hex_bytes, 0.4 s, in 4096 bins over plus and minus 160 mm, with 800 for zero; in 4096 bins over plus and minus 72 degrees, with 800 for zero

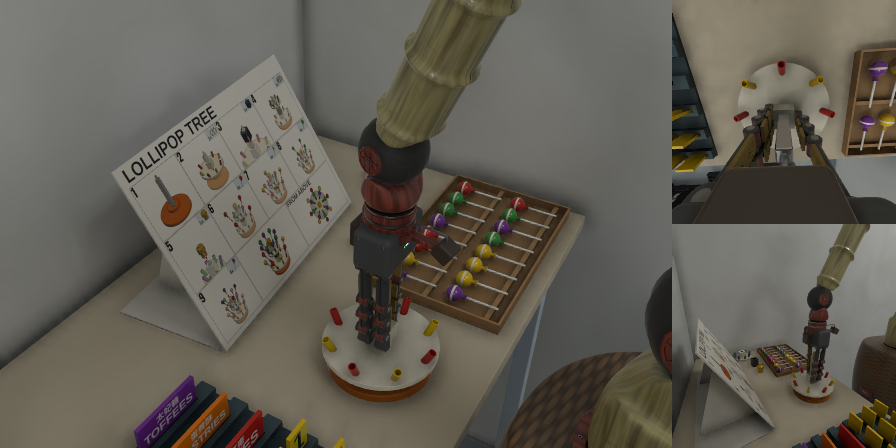R 64 715 746, -1 100 1, 53 -1 85, 31. Base. Camera 788, 0 59 81, 100 0 0

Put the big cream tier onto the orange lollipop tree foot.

7FF80080D8007FC7FFAB5800800800
